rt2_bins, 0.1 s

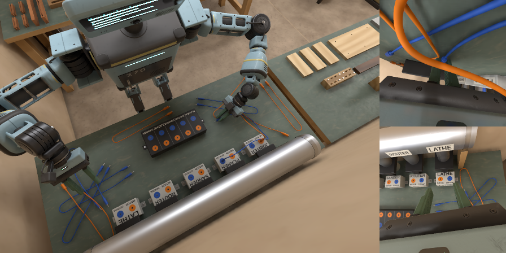R 527 -356 290, 61 10 -78, 16 -99 0, 46. L 418 260 18, 6 -73 -68, 100 9 0, 11. Base. Camera 725 -95 935, -34 19 -92, 45 89 2

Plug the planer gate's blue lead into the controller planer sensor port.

0 128 128 128 128 128 128 148 128 128 128 128 128 128 255 128 128 128
